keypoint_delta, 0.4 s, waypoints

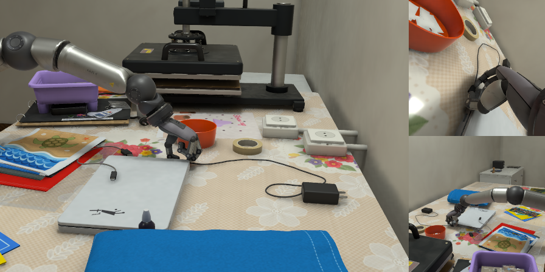R -40 421 938, 1 100 -6, 99 -2 -11, 9, tips 15 22 92, 15 50 94, 5 37 53, -8 35 47. Camera 430, 1 35 94, 100 -2 0

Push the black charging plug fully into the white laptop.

R500500497508500500490501502t500509495i502487493m500500500r500500500
